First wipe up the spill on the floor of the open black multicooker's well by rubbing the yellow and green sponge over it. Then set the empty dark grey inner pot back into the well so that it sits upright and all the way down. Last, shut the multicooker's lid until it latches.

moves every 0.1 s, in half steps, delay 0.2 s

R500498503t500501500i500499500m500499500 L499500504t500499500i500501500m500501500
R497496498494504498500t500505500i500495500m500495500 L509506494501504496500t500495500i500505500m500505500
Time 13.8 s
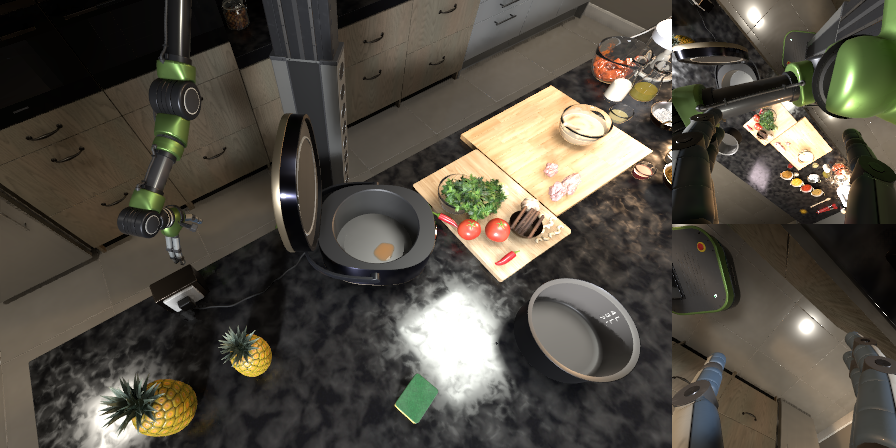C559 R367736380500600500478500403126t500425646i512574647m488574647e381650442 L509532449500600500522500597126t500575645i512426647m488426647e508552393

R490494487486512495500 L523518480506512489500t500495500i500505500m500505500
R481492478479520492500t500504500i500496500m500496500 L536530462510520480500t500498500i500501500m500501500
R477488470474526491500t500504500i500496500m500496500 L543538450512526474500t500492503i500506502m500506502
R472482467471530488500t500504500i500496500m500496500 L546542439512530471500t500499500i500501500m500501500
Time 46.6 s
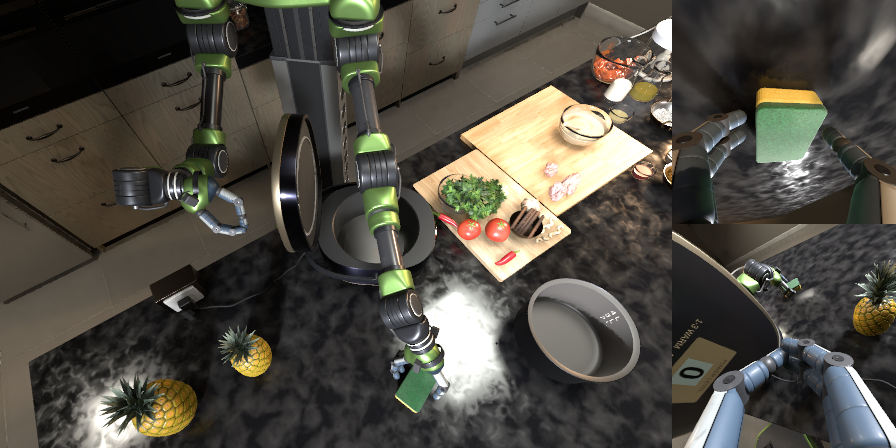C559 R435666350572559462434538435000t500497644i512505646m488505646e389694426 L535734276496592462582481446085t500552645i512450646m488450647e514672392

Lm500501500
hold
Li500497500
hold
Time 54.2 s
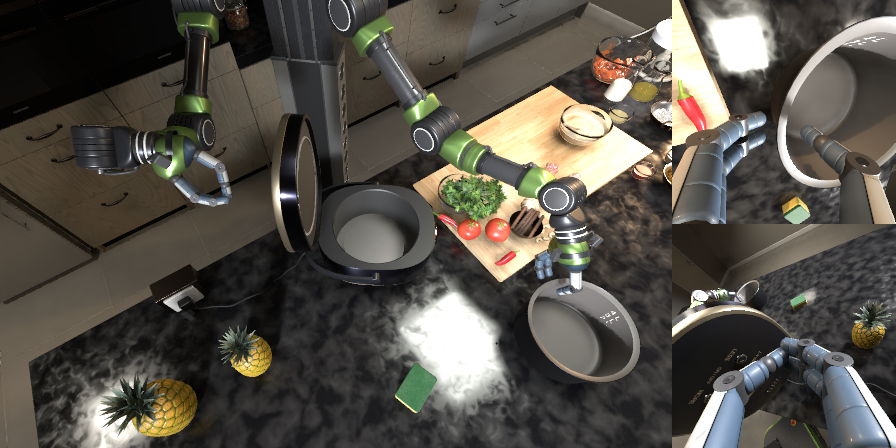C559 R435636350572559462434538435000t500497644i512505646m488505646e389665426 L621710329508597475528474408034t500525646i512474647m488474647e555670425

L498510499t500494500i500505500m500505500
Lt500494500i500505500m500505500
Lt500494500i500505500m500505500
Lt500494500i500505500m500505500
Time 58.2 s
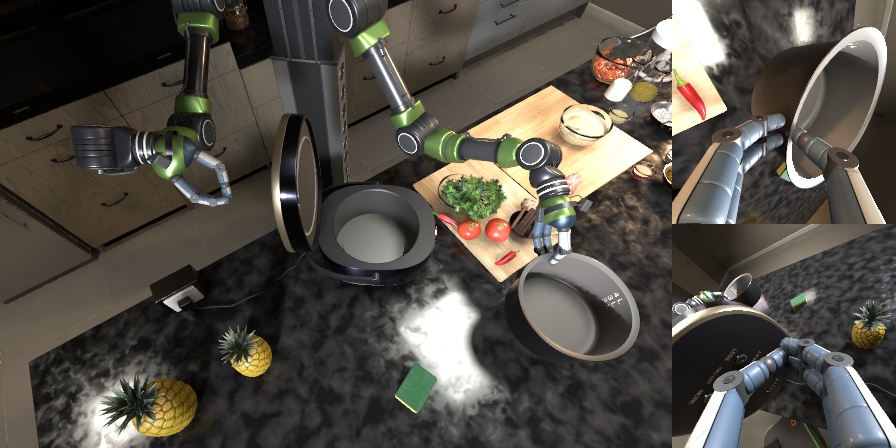C559 R435636350572559462434538435000t500497644i512505646m488505646e389665426 L610685340509582444512443419000t500510646i512492646m488492646e547688440

L441398548497524500500
L432412554496526502500
L422432561496528502500
L410458567496532502500
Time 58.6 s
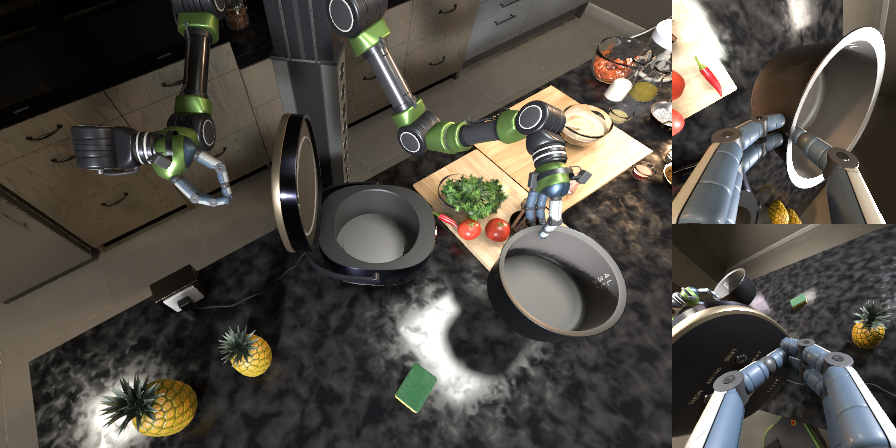C559 R435636350572559462434538435000t500497644i512505646m488505646e389665426 L600668348501582443501443418000t500509646i512492646m488492646e549687440

L403476570496534502500
L399490571496534502500
L397494570496534502500
L398494569496534502500
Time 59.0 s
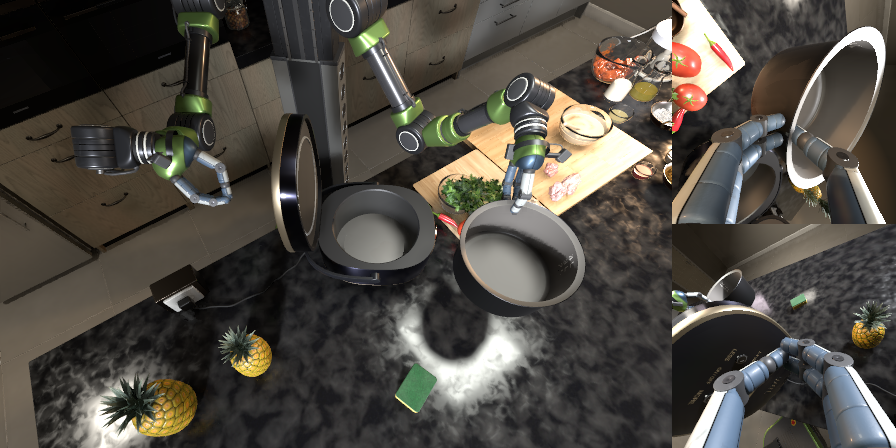C559 R435636350572559462434538435000t500497644i512505646m488505646e389665426 L583663360490582444485443419000t500509646i512492646m488492646e547691445

L397494567496536502500
L396494565496538502500
L395496563496538502500
L396496559498538503500
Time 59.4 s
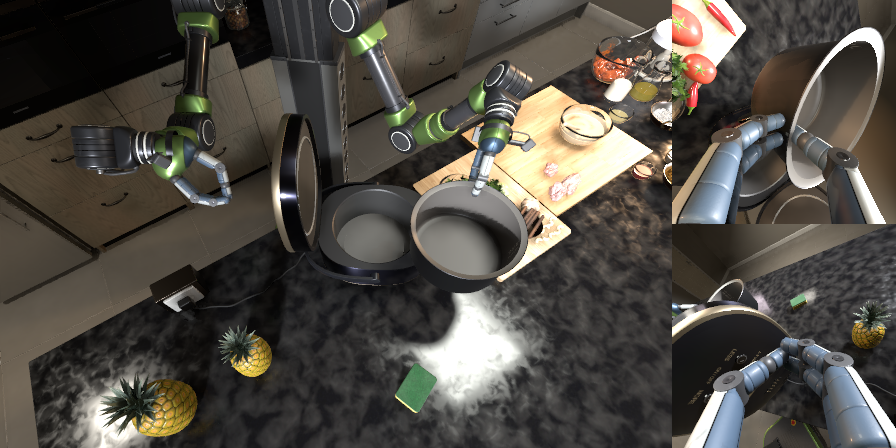C559 R435636350572559462434538435000t500497644i512505646m488505646e389665426 L565663372479582447468443424000t500509646i512492646m488492646e542696450

L397496557498538503500t500473483i500519491m500516493
L406494552498536503500
L415496546498532503500
L428502539498524503500
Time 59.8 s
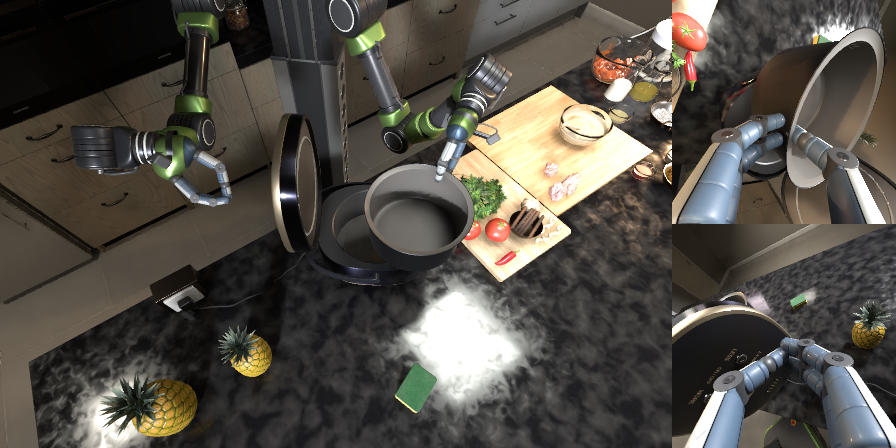C559 R435636350572559462434538435000t500497644i512505646m488505646e389665426 L547664383468582453452443433000t500509646i512492646m488492646e537699453

L438508533496516505500
L452510527496510505500
L464508521
L479504514
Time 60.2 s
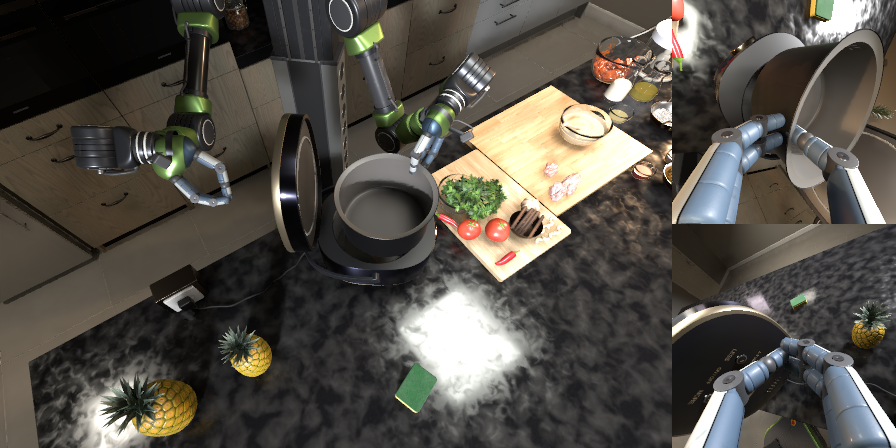C559 R435636350572559462434538435000t500497644i512505646m488505646e389665426 L535665389462582457445443439000t500509646i512492646m488492646e532702456

L488500509
hold
L498494503496500505500
L499494504495500506500
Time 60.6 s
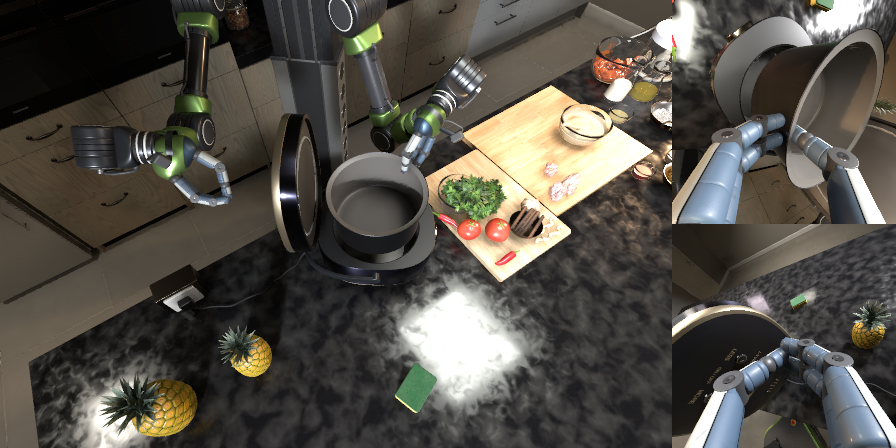C559 R435636350572559462434538435000t500497644i512505646m488505646e389665426 L533666390462582458444443440000t500509646i512492646m488492646e530703457

hold
Lt500472482
L498496503495500504500
L499504504
